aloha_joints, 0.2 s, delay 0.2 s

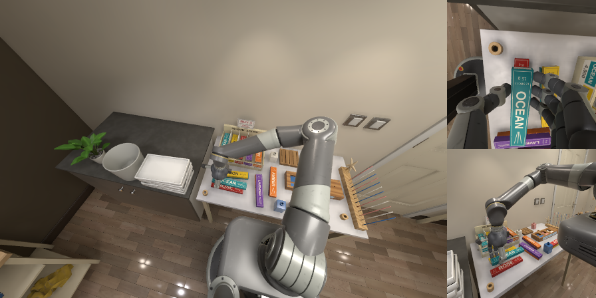R joints 16 74 66 122 -110 70 84, 407 290 105, 3 4 -100, 100 0 3, 37, tips 0 -32 176, 30 30 177, 0 29 178, -30 29 178. Torso joints 889. Base. Camera 13 173 950, 59 14 -79, 22 -97 0
[0.280, 1.286, 1.154, 2.129, -1.916, 1.217, 1.463, 0.25, 0.000, -0.032, 0.176, 0.030, 0.030, 0.177, 0.000, 0.029, 0.178, -0.030, 0.029, 0.178, 0.889, 0.000, 0.000, 0.000]

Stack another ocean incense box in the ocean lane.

[0.288, 1.255, 1.172, 2.115, -1.860, 1.213, 1.320, 0.15, 0.000, -0.024, 0.174, 0.030, 0.027, 0.177, 0.000, 0.025, 0.177, -0.030, 0.024, 0.177, 0.889, 0.000, 0.000, 0.000]
